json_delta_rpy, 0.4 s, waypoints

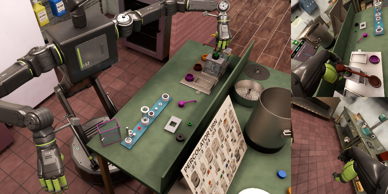R 539 -398 265, 1 0 -100, 93 -37 1, 50, tips 15 14 124, 21 79 125, 4 80 125, -12 80 122, -27 82 109. L 348 646 205, -2 -3 -100, -83 55 0, 20, tips 14 -28 123, 25 -64 126, 6 -63 125, -10 -43 56, -22 -42 51. Base. Camera 1016 -423 1066, -54 43 -73, 63 77 -1

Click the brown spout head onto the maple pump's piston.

{"right": {"position": {"x": 0.5, "y": 0.4, "z": -0.1}, "rotation": {"roll": 0.0, "pitch": 0.1, "yaw": 0.0}, "grip": 0.53, "thumb": {"thumb_x": 0.1, "thumb_y": 0.6, "thumb_z": 0.3}, "index": {"index_x": 0.0, "index_y": 0.3, "index_z": 0.0}, "middle": {"middle_x": 0.0, "middle_y": -0.3, "middle_z": 0.0}, "ring": {"ring_x": 0.0, "ring_y": 0.7, "ring_z": 0.0}, "little": {"little_x": 0.0, "little_y": 0.1, "little_z": 0.0}}, "left": {"position": {"x": -0.8, "y": 0.8, "z": -17.5}, "rotation": {"roll": 0.0, "pitch": 0.8, "yaw": 0.0}, "grip": 0.06, "thumb": {"thumb_x": 5.1, "thumb_y": -32.6, "thumb_z": -13.6}, "index": {"index_x": -3.6, "index_y": 19.3, "index_z": -7.1}, "middle": {"middle_x": 0.0, "middle_y": 15.0, "middle_z": -6.9}, "ring": {"ring_x": -0.2, "ring_y": -0.2, "ring_z": -0.2}, "little": {"little_x": 0.4, "little_y": -0.1, "little_z": 0.1}}, "base": {"forward": 0.1, "left": -0.1, "turn_left": 0.0}}
